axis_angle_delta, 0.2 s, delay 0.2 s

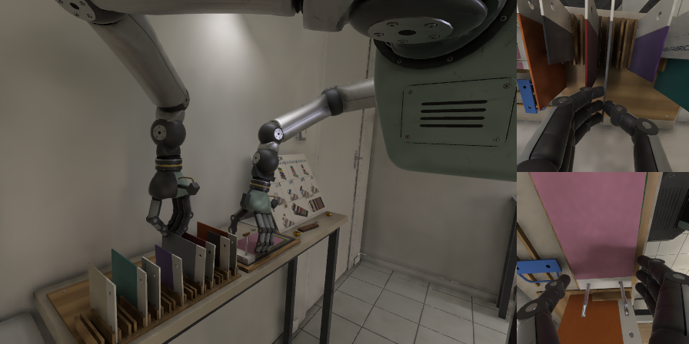R 487 -27 869, 3 26 -97, -100 0 -3, 99, tips 0 -59 145, 23 57 147, 0 57 146, -23 58 146. L 563 168 929, 0 -1 -100, -1 100 -1, 0, tips 0 9 144, 23 -6 146, 0 -6 146, -23 -6 146. Base. Camera 28 496 1166, 63 -77 -14, -77 -64 5

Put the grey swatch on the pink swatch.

right position: 0.0 -0.4 2.0; rotation: -0.99 0.15 0.03 8.2; gripper: 10.8; thumb: 0.0 -0.5 0.0; index: 0.0 0.4 0.0; middle: 0.0 0.4 0.0; ring: 0.0 0.4 0.0
left position: 0.0 0.0 1.1; rotation: 0.65 -0.65 -0.39 0.1; thumb: 0.0 -2.0 -1.1; index: 0.0 1.2 -0.6; middle: 0.0 1.1 -0.5; ring: 0.0 1.0 -0.4
base: 0.0 0.0 0.0
